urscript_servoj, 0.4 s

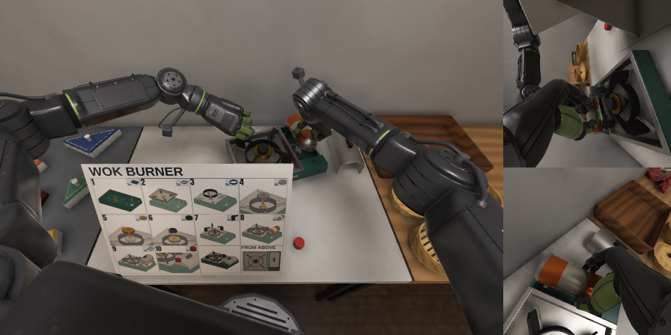R joints 74 1 -81 50 44 -81 116, 648 -10 99, 12 32 -94, 54 -82 -21, 49, tips 14 14 124, 24 78 125, 6 78 125, -10 43 56, -22 42 51. L joints 77 54 -88 88 135 -47 -127, 547 167 167, 61 -37 -71, 50 86 -2, 16, tips 15 -31 124, 23 -63 125, 6 -62 125, -10 -41 66, -21 -39 60. Torso joints 472. Base. Head 15 53. Camera 97 22 612, 58 16 -80, 26 -97 0
servoj([1.2972, 0.0152, -1.4167, 0.8803, 0.7733, -1.4155, 2.0164]) # right
rq_move(124) # right
set_thumb([0.014, 0.014, 0.124]) # right
set_index([0.024, 0.078, 0.125]) # right
set_middle([0.006, 0.078, 0.125]) # right
set_ring([-0.010, 0.043, 0.056]) # right
set_little([-0.022, 0.042, 0.051]) # right
servoj([1.3451, 0.9507, -1.5413, 1.5339, 2.3492, -0.8166, -2.2187]) # left
rq_move(211) # left
set_thumb([0.015, -0.031, 0.124]) # left
set_index([0.023, -0.063, 0.125]) # left
set_middle([0.006, -0.062, 0.125]) # left
set_ring([-0.010, -0.041, 0.066]) # left
set_little([-0.021, -0.039, 0.060]) # left
set_torso([0.472])
set_base([0.000, 0.000, 0.0000])
set_head([0.2642, 0.9215])

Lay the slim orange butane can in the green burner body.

servoj([1.2535, -0.0071, -1.4224, 0.8252, 0.7423, -1.3551, 2.0260]) # right
rq_move(162) # right
set_thumb([0.017, 0.044, 0.117]) # right
set_index([0.022, 0.063, 0.122]) # right
set_middle([0.005, 0.064, 0.121]) # right
set_ring([-0.010, 0.044, 0.055]) # right
set_little([-0.021, 0.041, 0.051]) # right
servoj([1.3444, 0.9513, -1.5408, 1.5336, 2.3498, -0.8172, -2.2199]) # left
rq_move(212) # left
set_thumb([0.015, -0.031, 0.125]) # left
set_index([0.023, -0.064, 0.125]) # left
set_ring([-0.010, -0.041, 0.065]) # left
set_little([-0.021, -0.039, 0.059]) # left
set_base([0.000, 0.000, -0.0005])
